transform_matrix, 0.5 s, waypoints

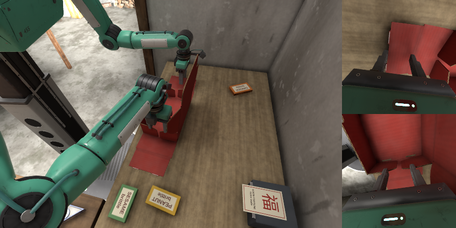R 438 -111 82, 1 0 -100, 97 -25 1, 53. L 527 242 35, -1 -8 -100, -25 -97 8, 53. Base. Camera 533 -484 633, -7 62 -78, 100 7 -3
right matrix: 0.250 0.968 0.007 0.438 0.968 -0.250 0.001 -0.111 0.003 0.007 -1.000 0.082; gripper: 0.053
left matrix: 0.969 -0.247 -0.010 0.527 -0.247 -0.965 -0.084 0.242 0.011 0.083 -0.996 0.035; gripper: 0.053
base: 0.000 0.000 0.000

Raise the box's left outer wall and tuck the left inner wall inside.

right matrix: 0.249 0.968 -0.002 0.436 0.968 -0.249 0.004 -0.112 0.003 -0.002 -1.000 0.069; gripper: 0.055
left matrix: 0.967 -0.244 -0.073 0.517 -0.254 -0.910 -0.326 0.202 0.013 0.334 -0.942 0.081; gripper: 0.050
